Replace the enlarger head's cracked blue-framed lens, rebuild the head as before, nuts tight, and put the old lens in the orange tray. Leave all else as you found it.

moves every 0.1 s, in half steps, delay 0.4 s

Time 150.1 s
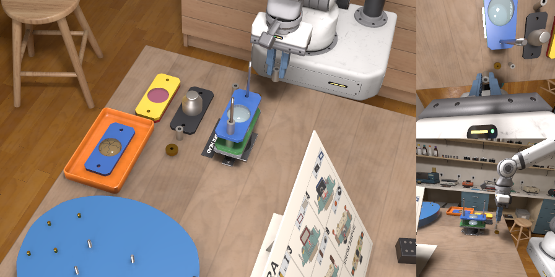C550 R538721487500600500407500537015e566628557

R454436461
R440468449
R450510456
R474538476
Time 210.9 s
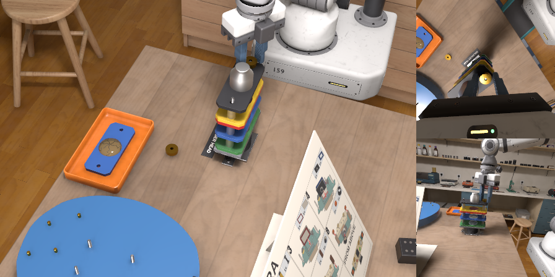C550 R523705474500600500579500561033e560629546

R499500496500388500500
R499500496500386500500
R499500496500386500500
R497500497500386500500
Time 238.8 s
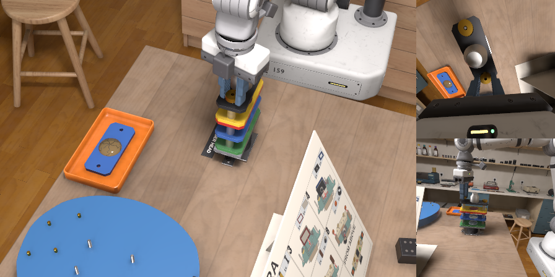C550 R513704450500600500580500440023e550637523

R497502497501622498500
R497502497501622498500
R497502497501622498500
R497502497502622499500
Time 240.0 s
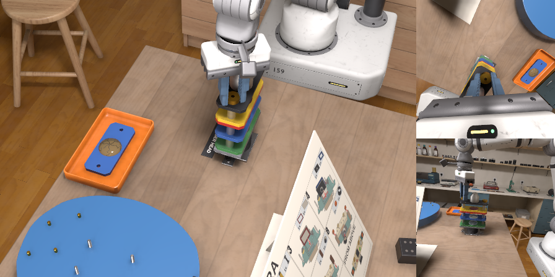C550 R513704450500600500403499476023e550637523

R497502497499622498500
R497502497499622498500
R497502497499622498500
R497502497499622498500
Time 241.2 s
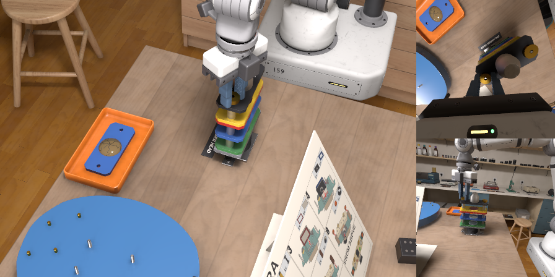C550 R513704450500600500577500564023e550637523

hold
hold
hold
R497502497502498499510
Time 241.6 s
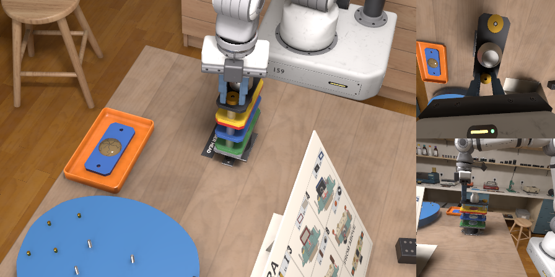C550 R513705450500600500599500484023e550637524

hold
hold
R497500497500500500500
R499498496500492500500
R498498494500454500500
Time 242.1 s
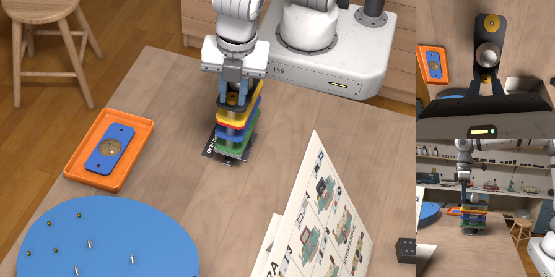C550 R513705450500600500598500482024e550637523

R496500495500412500500
R496500495500390500500
R497500497500386500500
R499500496500386500500
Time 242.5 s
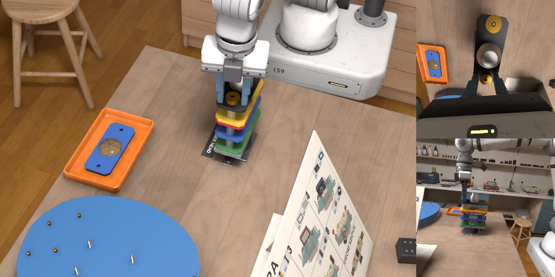C550 R513705450500600500599500488033e550637524

R498500494500388500500
R496498495500388500500
R496498495500386500500
R497500497500386500500
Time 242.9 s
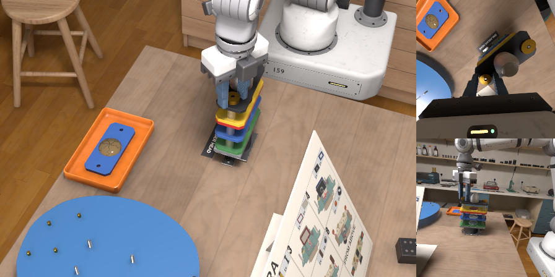C550 R513705450500600500584500555033e550637523

R499500496498386501500
R498500494498386501500
R496500495500386500500
R496500495501388502500
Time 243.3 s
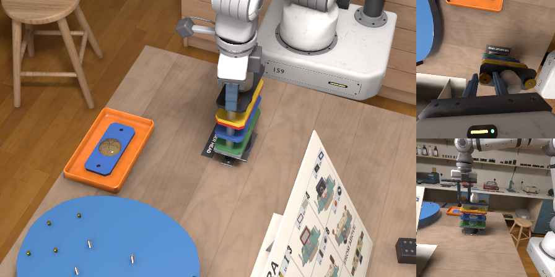C550 R513705450500600500504500600033e549637523

R497500497501388502500
R499498496500386500500
R498500494500386500500
R496500495500386500500
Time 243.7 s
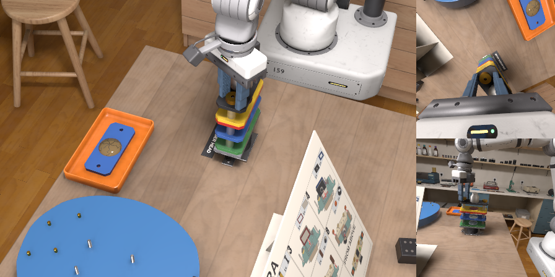C550 R513705450500600500428500569033e550637523

R497500497500386500500
R497500497500388500500
R496500495498388501500
R498500494498386501500
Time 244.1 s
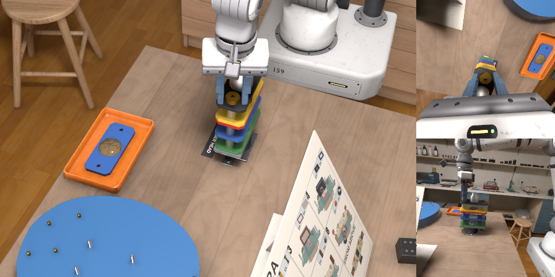C550 R513705450500600500400500492033e550637523

R499498496501386502500
R497500497501386502500
R496500495498386501500
R496500495498388501500
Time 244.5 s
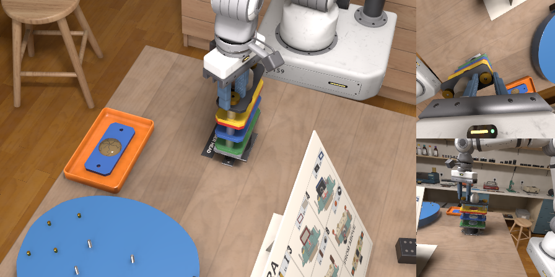C550 R513705450501600500440500420033e549637523

R498498494500396500467
R499500496500434500500
R496500495500476500500
R497498497500496500500
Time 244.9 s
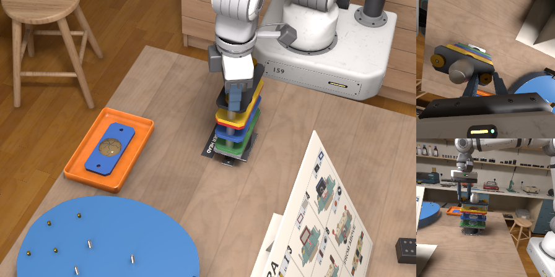C550 R513705450500600500510500400033e550637523

hold
hold
hold
hold
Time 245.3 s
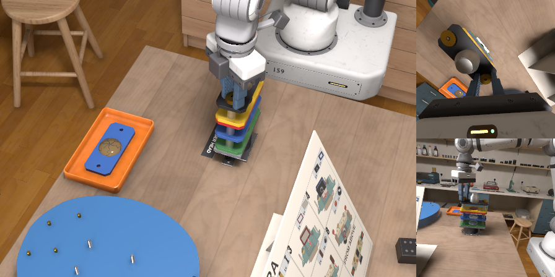C550 R513705450500600500557500418024e550637523

R497498497500548500500
R497498497502594499500
R497498497502612499500
R497498497502614499500
R497498497502614499500
R497498497502614499500
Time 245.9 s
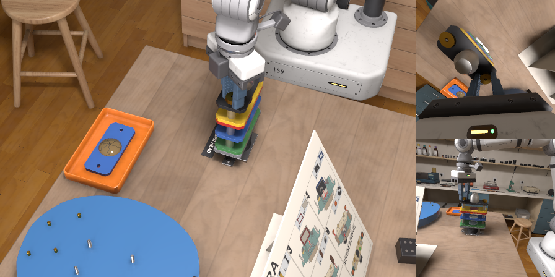C550 R513705450500600500554500416023e550637523

R497498497501614498500
R497498497501614498500
R497498497501614498500
R497498497501612498500
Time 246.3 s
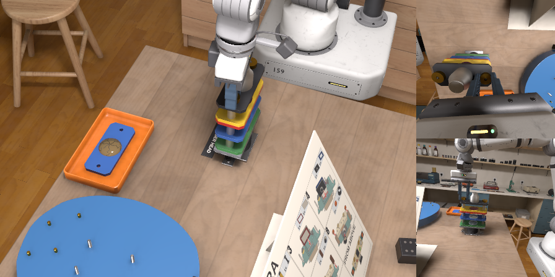C550 R513705450500600500464500407023e550637523

R498498499501612498500
R498498499501614498500
R498498499501614498500
R498498499501614498500
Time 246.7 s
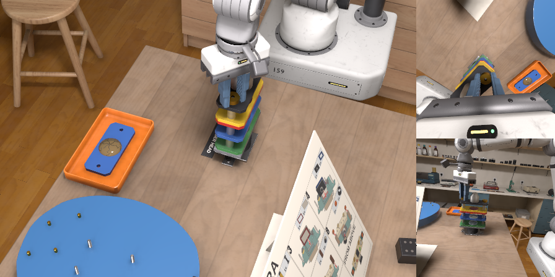C550 R513705450500600500410500456023e550637523

R498498499501614498500
R497498497501614498500
R497498497499614498500
R497498497499614498500
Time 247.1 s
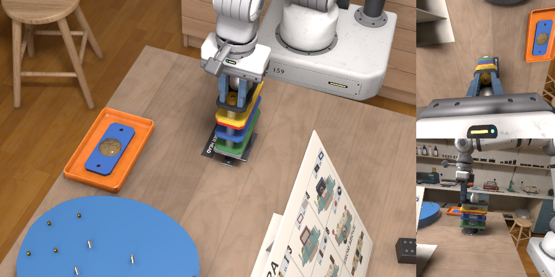C550 R513705450499600500412499547023e550637523

R497498497499612498500
R497498497499612498500
R497498497499614498500
R497498497499614498500
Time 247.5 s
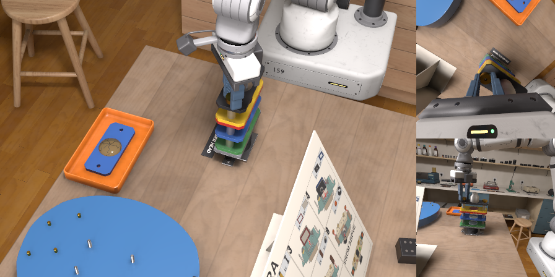C550 R513705450500600500477500597023e550637523

R497498497501614498500
R497498497501614498500
R497498497502614499500
R497500497502606499510
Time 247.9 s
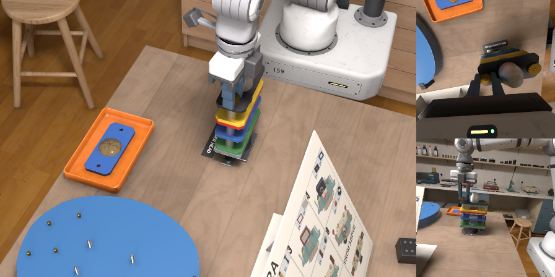C550 R513705450500600500557500582023e550637523

R497500497502566499500
R497498497500524500500
hold
hold
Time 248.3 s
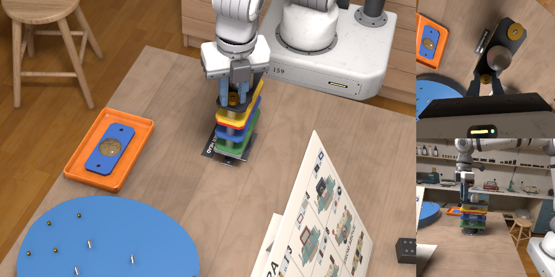C550 R513705450500600500599500511023e550637523

hold
R498500494502452499500
R498500494500406500500
R496500495500388500500
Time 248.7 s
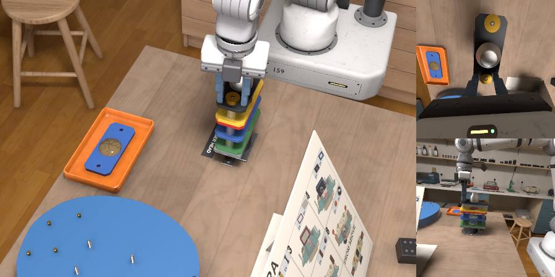C550 R513705450500600500598500481033e550637524

R497500497500388500500
R497500497500386500500
R497500497500386500500
R496500495500386500500
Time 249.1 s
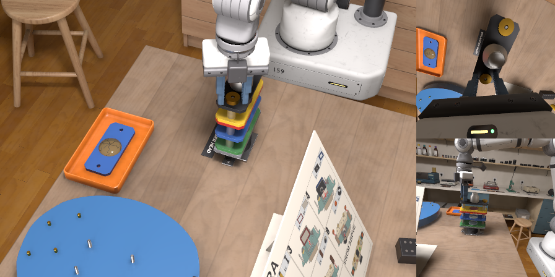C550 R513705450500600500599500516033e550637523

R498500494500386500500
R498500494500388500500
R499498496500388500500
R497500497498386501500
